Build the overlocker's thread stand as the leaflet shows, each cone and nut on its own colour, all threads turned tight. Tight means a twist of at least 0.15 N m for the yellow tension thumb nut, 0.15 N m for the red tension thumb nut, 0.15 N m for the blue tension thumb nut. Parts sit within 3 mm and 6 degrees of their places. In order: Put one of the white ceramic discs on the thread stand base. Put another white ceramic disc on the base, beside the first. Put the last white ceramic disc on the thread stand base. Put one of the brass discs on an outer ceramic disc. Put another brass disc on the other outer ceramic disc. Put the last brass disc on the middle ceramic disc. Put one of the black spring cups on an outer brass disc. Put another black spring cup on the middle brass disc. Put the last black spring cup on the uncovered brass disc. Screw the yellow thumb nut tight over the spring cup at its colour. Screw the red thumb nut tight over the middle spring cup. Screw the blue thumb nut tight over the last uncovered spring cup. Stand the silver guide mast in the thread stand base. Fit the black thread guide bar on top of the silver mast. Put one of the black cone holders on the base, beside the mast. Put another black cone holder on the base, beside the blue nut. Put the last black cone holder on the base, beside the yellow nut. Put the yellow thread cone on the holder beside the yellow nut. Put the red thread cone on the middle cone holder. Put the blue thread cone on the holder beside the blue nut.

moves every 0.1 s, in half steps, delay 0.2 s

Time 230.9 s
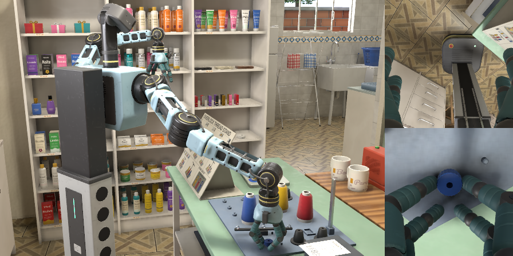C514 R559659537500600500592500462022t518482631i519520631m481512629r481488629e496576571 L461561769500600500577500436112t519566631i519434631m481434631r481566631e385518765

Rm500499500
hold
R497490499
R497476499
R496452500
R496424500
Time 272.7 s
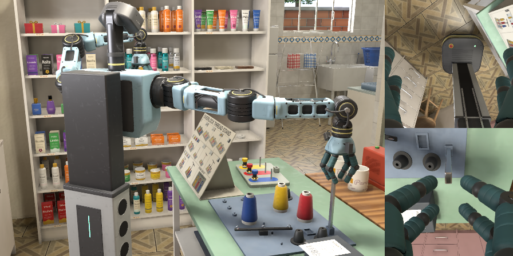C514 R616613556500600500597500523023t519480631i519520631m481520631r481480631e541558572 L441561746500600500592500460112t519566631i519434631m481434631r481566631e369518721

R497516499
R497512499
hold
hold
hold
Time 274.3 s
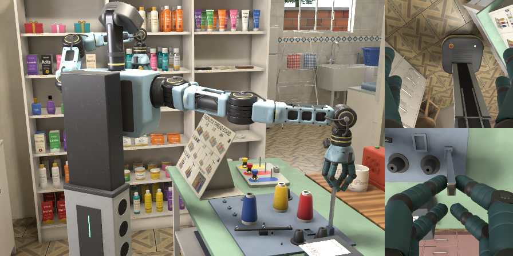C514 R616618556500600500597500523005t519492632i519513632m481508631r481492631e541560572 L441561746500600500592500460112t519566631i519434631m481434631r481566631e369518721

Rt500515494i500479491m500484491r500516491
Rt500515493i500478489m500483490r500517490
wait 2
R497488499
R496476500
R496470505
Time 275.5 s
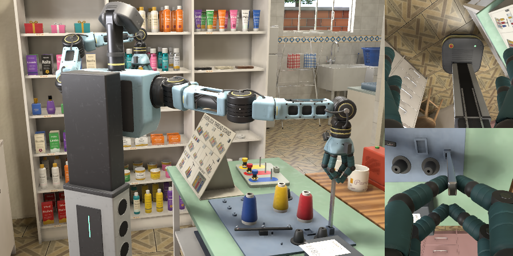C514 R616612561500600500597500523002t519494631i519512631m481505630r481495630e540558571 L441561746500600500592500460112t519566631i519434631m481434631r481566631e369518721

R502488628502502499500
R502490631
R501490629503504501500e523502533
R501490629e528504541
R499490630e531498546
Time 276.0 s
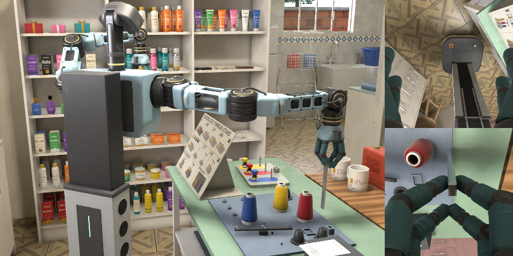C514 R618610588500600499598500521002t519494631i519512631m481505630r481495630e542557573 L441561746500600500592500460112t519566631i519434631m481434631r481566631e369518721

R496490629502502499500
R492490630502504499500
R486490628
R482490628
R479492628502504499500
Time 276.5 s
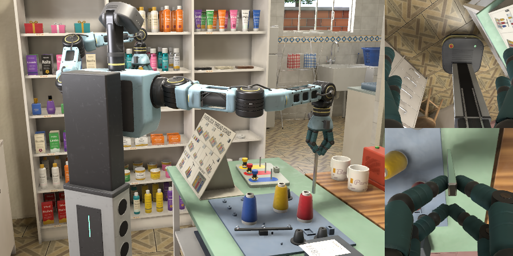C514 R618608618500600499598500519002t519494631i519512631m481505630r481495630e548556582 L441561746500600500592500460112t519566631i519434631m481434631r481566631e369518721

R476492627
R474490626503504501500
R469490626
R465490624500502500500
R461490624500502500500
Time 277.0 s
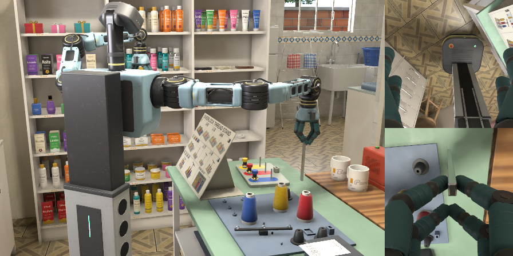C514 R614606647500600500599500516002t519494631i519512631m481505630r481495630e554553596 L441561746500600500592500460112t519566631i519434631m481434631r481566631e369518721

R458490623502504499500
R457490622e504484590
R459492621
R461490620502502499500
R461496613
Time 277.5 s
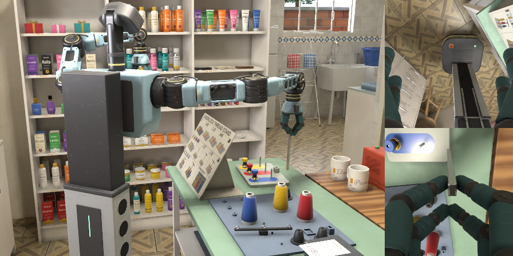C514 R605605676500600499599500514002t519494631i519512631m481505630r481495630e557551615 L441561746500600500592500460112t519566631i519434631m481434631r481566631e369518721

R468506588
R477514557
R488510528
hold
hold
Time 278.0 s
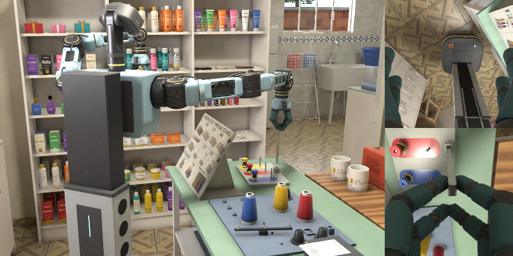C514 R599606697500600500599500513002t519494631i519512631m481505630r481495630e554550634 L441561746500600500592500460112t519566631i519434631m481434631r481566631e369518720

R496498498
hold
hold
R494498497502500499500
R493498495503500498500
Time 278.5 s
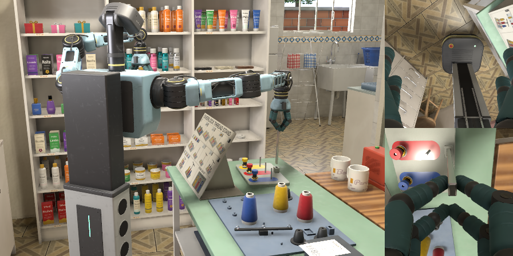C514 R599607698500600500599500513002t519494631i519512631m481505630r481495630e554550635 L441561746500600500592500460112t519566631i519434631m481434631r481566631e369518720

R492500493505502497500
R492500493505502497500
R493504495
R496508498
R497510499
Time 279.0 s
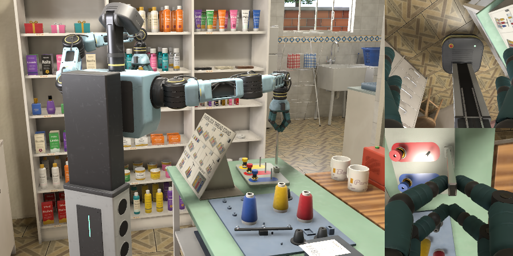C514 R598607697502600503599498512002t519494631i519512631m481505630r481495630e555551631 L441561746500600500592500460112t519566631i519434631m481434631r481566631e369518720

R497510499
R496510498
R496510498
R496510498
R496510498
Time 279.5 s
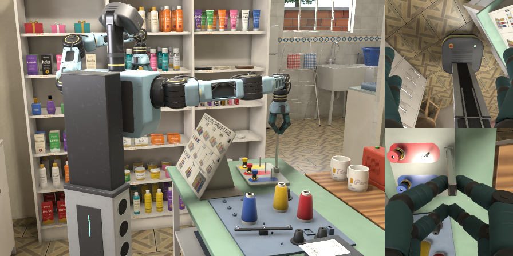C514 R598610697502600503599498512002t519494631i519512631m481505630r481495630e555552631 L441561746500600500592500460112t519566631i519434631m481434631r481566631e369518720

R496512498
R497498499
hold
hold
hold
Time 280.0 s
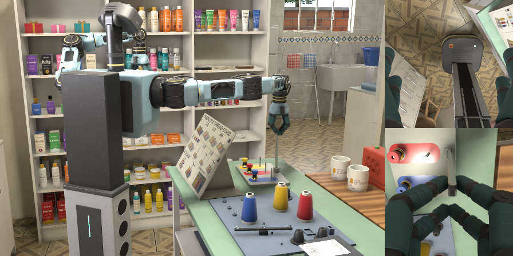C514 R598611697502600503599498512002t519494631i519512631m481505630r481495630e555552631 L440561746500600500592500460112t519566631i519434631m481434631r481566631e369518720

hold
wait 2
R497500499
R497502499
R496508498
R496512498
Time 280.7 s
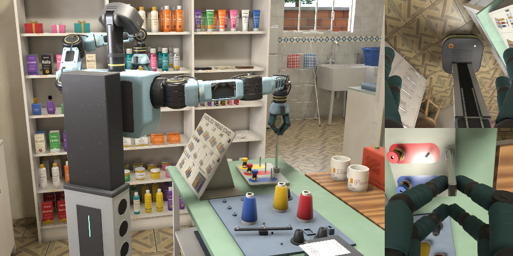C514 R598611697502600503599498512002t519494631i519512631m481505630r481495630e555552631 L441561746500600500592500460112t519566631i519434631m481434631r481566631e369518720

R499516498
R499498498
hold
hold
hold
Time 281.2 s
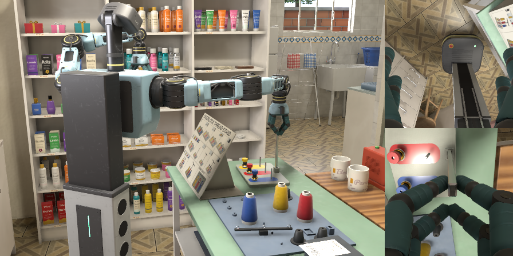C514 R598611697502600504599498512002t519494631i519512631m481505630r481495630e555552631 L440561746500600500592500460112t519566631i519434631m481434631r481566631e369518720

hold
hold
R499486498
R499476498
R497476499
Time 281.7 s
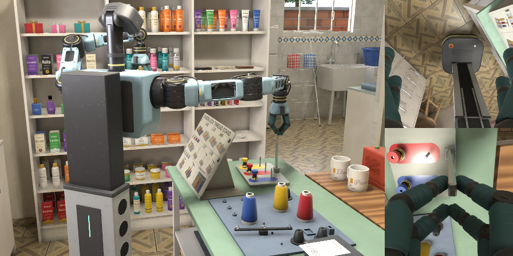C514 R598611697502600503599498512002t519494631i519512631m481505630r481495630e555552631 L441561746500600500592500460112t519566631i519434631m481434631r481566631e369518720

hold
hold
hold
hold
hold
R496500498
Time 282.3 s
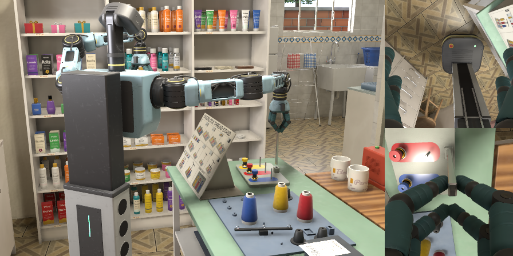C514 R598608697502600503599498512002t519494631i519512631m481505630r481495630e555551631 L441561746500600500592500460112t519566631i519434631m481434631r481566631e369518720

R496502498
R496504498
R496508498
R496510498
R496512498
R496510498
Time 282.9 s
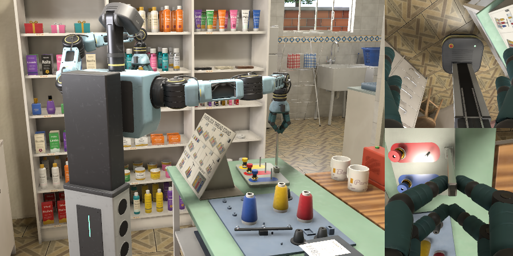C514 R598609697502600503599498512002t519494631i519512631m481505630r481495630e555552631 L441561746500600500592500460112t519566631i519434631m481434631r481566631e369518720

R496510498t500513494i500477489
R497510499
R497498499
R499496498
hold
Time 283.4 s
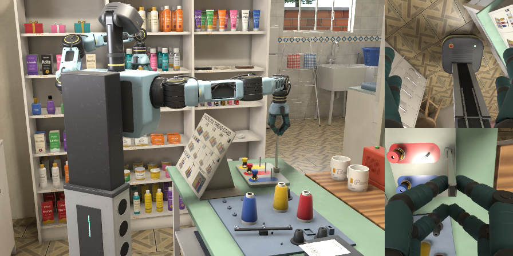C514 R598611697502600503599498512002t519494631i519512631m481505630r481495630e555553630 L441561746500600500592500460112t519566631i519434631m481434631r481566631e369518720

R499498498
hold
hold
hold
R497500499
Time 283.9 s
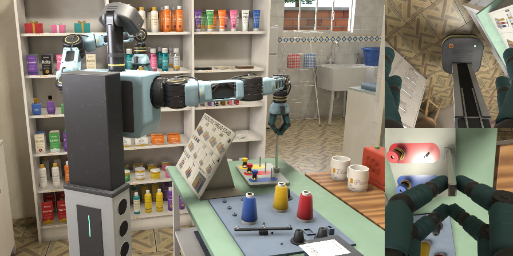C514 R598611697502600503599498512002t519494631i519512631m481505630r481495630e555552630 L441561746500600500592500460112t519566631i519434631m481434631r481566631e369518720

R497502499
R497506499
R497512499
R497516499
R499498498
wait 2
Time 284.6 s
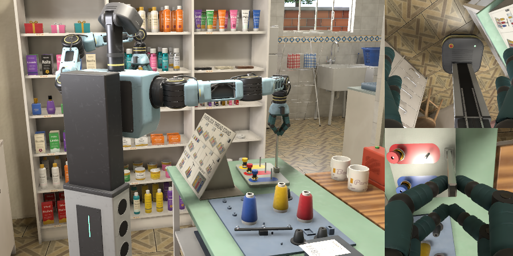C514 R598611697502600504599497512002t519494631i519512631m481505630r481495630e555553631 L440561746500600500592500460112t519566631i519434631m481434631r481566631e369518720

hold
hold
hold
R496496498
R497494499
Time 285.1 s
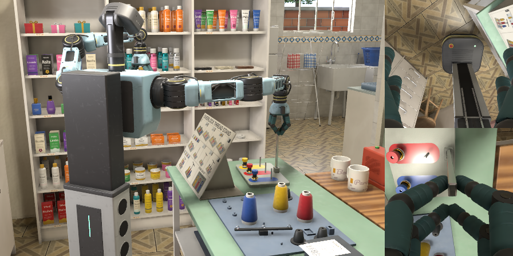C514 R598611697502600503599498512002t519494631i519512631m481505630r481495630e555553631 L441561746500600500592500460112t519566631i519434631m481434631r481566631e369518720

R497492499497500499500
R496492498495500499500
hold
hold
hold
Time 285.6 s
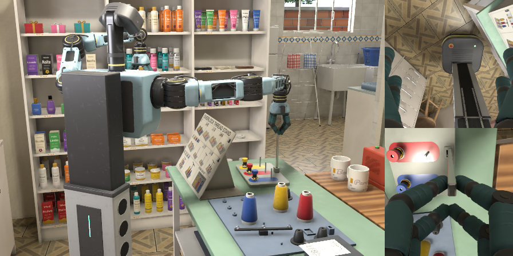C514 R598610697502600501599498512002t519494631i519512631m481505630r481495630e555552631 L441561746500600500592500460112t519566631i519434631m481434631r481566631e369518720

hold
R497498499
R498500501
R498504501
R497508499
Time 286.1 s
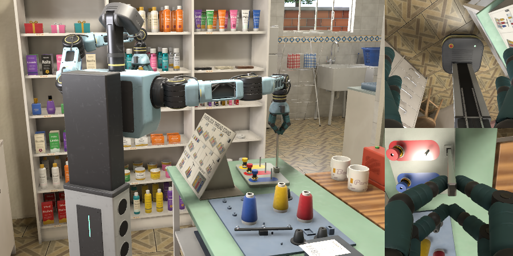C514 R598610697502600501599498512002t519494631i519512631m481505630r481495630e555552632 L441561746500600500592500460112t519566631i519434631m481434631r481566631e369518720

R497510499
R496510498
R496510498
R495510499
R497510499
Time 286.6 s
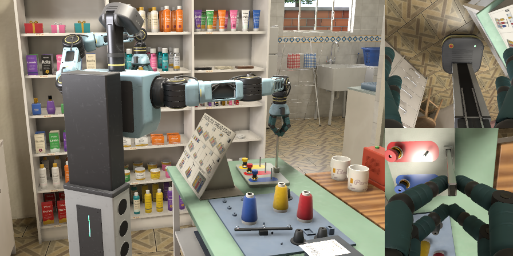C514 R598612697502600501599498512002t519494631i519512631m481505630r481495630e555553632 L441561746500600500592500460112t519566631i519434631m481434631r481566631e369518720

R497510499
R497512499
R496512498
R496508498
hold
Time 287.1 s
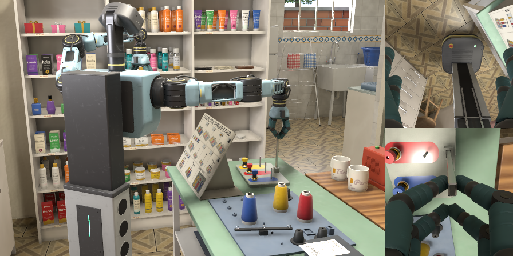C514 R598615697502600501599498512002t519494631i519512631m481505630r481495630e555554633 L441561746500600500592500460112t519566631i519434631m481434631r481566631e369518720

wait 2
Rt500507497i500488495m500492496r500508496
R497498499t500501500i500500499m500501500r500501500
Rt500498500i500502500m500502500r500498500
Rt500496500i500504500m500504500r500496500
Rt500487499i500509499m500509500r500490500
Rt500487499i500510499m500510500r500490500
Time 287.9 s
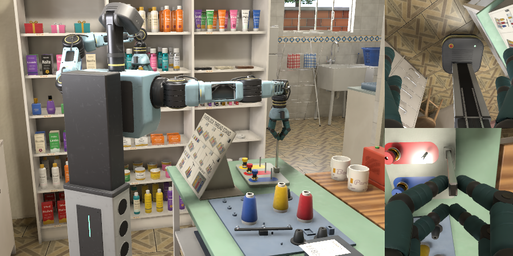C514 R598616697502600501599498512005t519493632i519514631m481507630r481494630e555555633 L441561746500600500592500460112t519566631i519434631m481434631r481566631e369518720

Rt500492500i500504500r500491501
Rt500498500i500498500
Rm500503500
hold
Rm500501501
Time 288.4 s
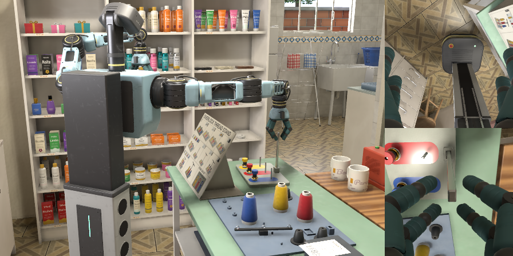C514 R598617697502600501599498512025t519480631i519522631m481517630r481482631e555555633 L441561746500600500592500460112t519566631i519434631m481434631r481566631e369518720

hold
hold
R496476498
R494458490500498500500t500497500i500503500m500503500r500496500
R491458457498490501500
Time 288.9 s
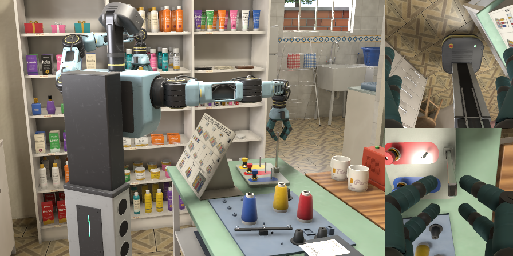C514 R598617697502600501599498512022t519481631i519519631m481519631r481482631e555555633 L441561746500600500592500460112t519566631i519434631m481434631r481566631e369518720

R490474418498482501500t500498500r500497500
R489494389501476502500
R488510375501472502500
R486520372499468503500
R486522372498466501500
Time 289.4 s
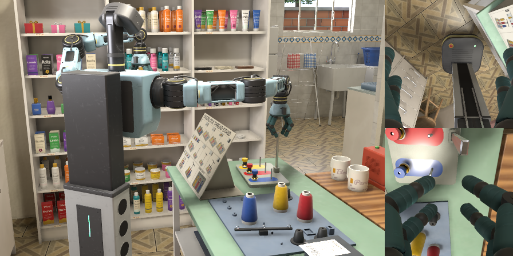C514 R597610686502600501598497522028t519478631i519522631m481522631r481478631e557553618 L441561746500600499592500460112t519566631i519434631m481434631r481566631e369518720

R484522373498464501500
R484520373498462501500
R482520372498460504500e459510401
R480522373498460504500e452512405 Le503506501
R475522373498460501500e446514411
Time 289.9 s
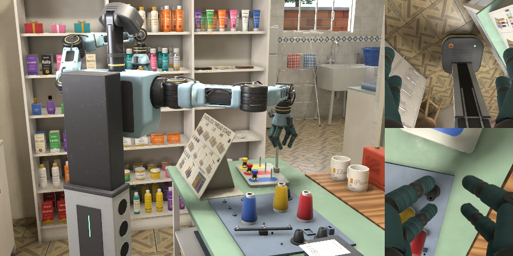C514 R594615657502600501588497547028t519478631i519522631m481522631r481478631e552555591 L441561746500600499592500460112t519566631i519434631m481434631r481566631e369518720

R472522375498458501500e437510411
R467522376498458501500
R463522376498456504500
R459522378497458502500
R458522379498458501500e419500436
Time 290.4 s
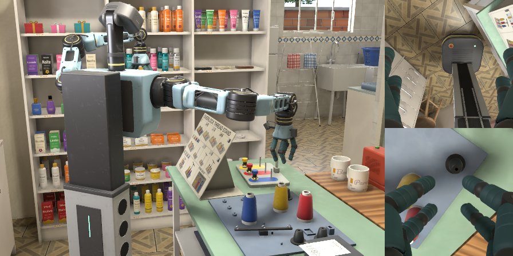C514 R589620628502600501569498573028t519478631i519522631m481522631r481478631e539557569 L441561746500600500592500460112t519566631i519434631m481434631r481566631e369518721

R456522380498458501500e412500440
R453522382498460501500e413496449
R448520382498460501500e413492458
R447520388498462501500e417478465
R449520396499466503500e438422480
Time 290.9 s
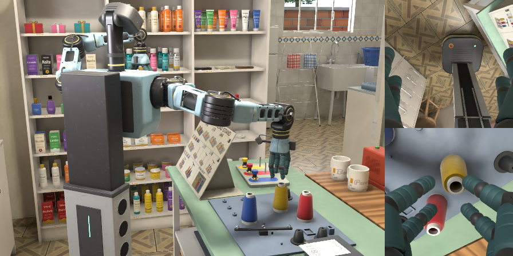C514 R579626601501600501541499591028t519478631i519522631m481522631r481478631e519557554 L441561746500600500592500460112t519566631i519434631m481434631r481566631e370519721

R452518405498470501500e478354510
R455520406498472501500e508330537
R455528401499474498500e518362547
R455544401499474498500e521418541
R460562410499476498500e531470526
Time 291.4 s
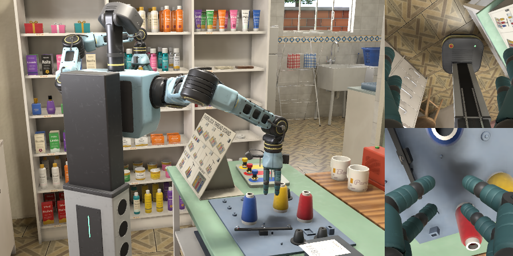C514 R568631578500600501515499599028t519478631i519522631m481522631r481478631e508536552 L441561746500600500592500460112t519566631i519434631m481434631r481566631e370519721

R469572430500480500500e542500517
R480566458e545516513
R489548481497496499500e536518509
R495526496
hold
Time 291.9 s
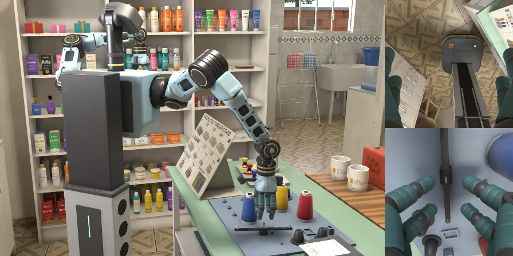C514 R560643561500600501499499600028t519478631i519522631m481522631r481478631e515528558 L441561746500600500592500460112t519566631i519434631m481434631r481566631e370519721

R497500499
hold
hold
hold
hold
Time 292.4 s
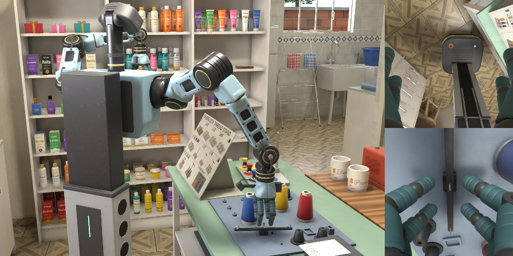C514 R560648559500600500498500600028t519478631i519522631m481522631r481478631e517529559 L441561746500600500592500460112t519566631i519434631m481434631r481566631e370519721

R498500501
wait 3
R497512499500498500500
R496526500
R498532501
R498532501
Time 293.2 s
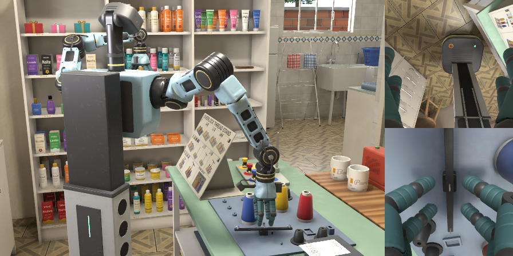C514 R560649560500600500498500600028t519478631i519522631m481522631r481478631e518530559 L441561746500600500592500460112t519566631i519434631m481434631r481566631e370519721

R498526501
R497520499
hold
hold
hold
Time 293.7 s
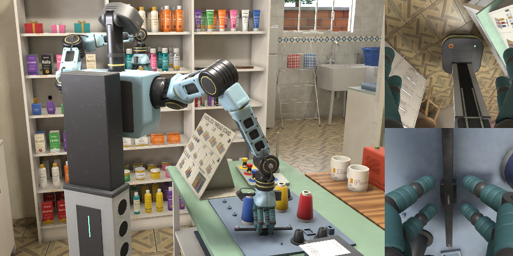C514 R560656560500600500497500600028t519478631i519522631m481522631r481478631e522534559 L441561746500600500592500460112t519566631i519434631m481434631r481566631e370519721

Rt500505500i500495500m500494500r500505500
hold
Rt500505500m500494500r500505500
Rt500505500i500495500m500494500r500505500
Rt500505500i500495500m500494500r500505500
Rt500505500m500494500r500505500
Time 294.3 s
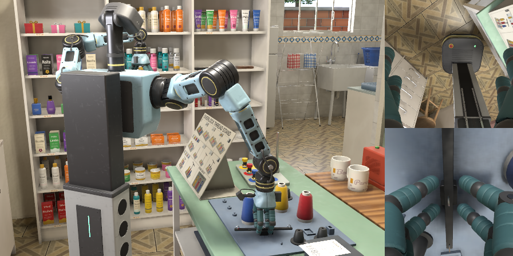C514 R560657560500600500497500600019t519483631i519518631m481517631r481482631e522535559 L441561746500600500592500460112t519566631i519434631m481434631r481566631e370519721

Rt500505500i500495500m500494500r500505500
Rt500505500i500495500m500497500r500505500
Rt500500499i500498500m500499499r500500499
R497500499t500505498i500493497m500491496r500508497
Rt500510495i500486493m500483492r500515493
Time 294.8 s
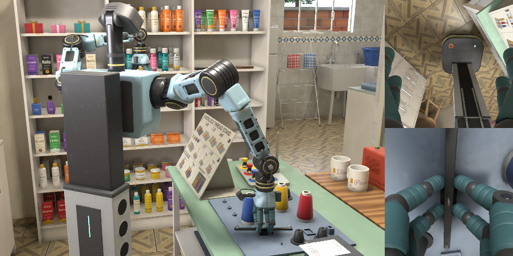C514 R560656560500600500497500600008t519489632i519513631m481511632r481487632e522535559 L441561746500600500592500460112t519566631i519434631m481434631r481566631e370519721

Rt500514493i500481490m500479489r500520490
Rt500513494i500482491m500480490
Rt500512495
hold
hold
